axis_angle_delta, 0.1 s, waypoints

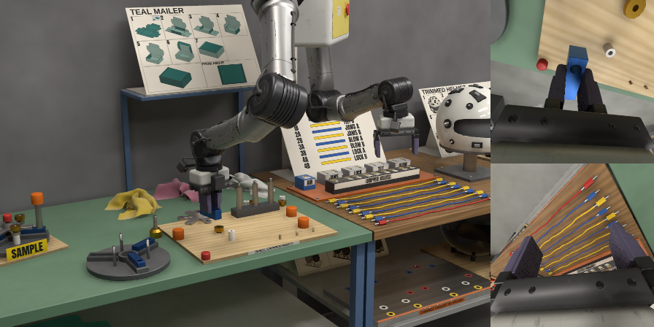R -253 0 222, -4 -4 -100, 96 26 -5, 94. L 191 332 124, 0 0 -100, -56 -83 0, 19. Base. Camera -420 1914 672, 30 -92 -25, -95 -30 -2

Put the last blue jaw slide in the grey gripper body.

right position: 0.0 0.0 0.0
left position: 5.4 3.9 0.1; rotation: 0.00 0.00 1.00 12.0; gripper: 0.0
base: 0.0 0.0 0.0
